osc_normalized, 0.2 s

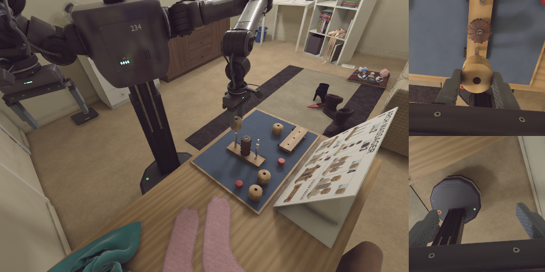R 368 -248 397, 0 0 -100, 0 -100 0, 110. L 401 278 188, 0 0 -100, 35 -94 0, 43. Base. Camera 901 -57 662, -68 26 -68, 43 90 -9

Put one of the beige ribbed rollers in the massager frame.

[-0.003, -0.001, 0.001, 0.000, 0.000, 0.000, -1.00, 0.004, 0.001, -0.080, 0.000, 0.000, 0.000, 0.40, 0.000, 0.000, 0.000]
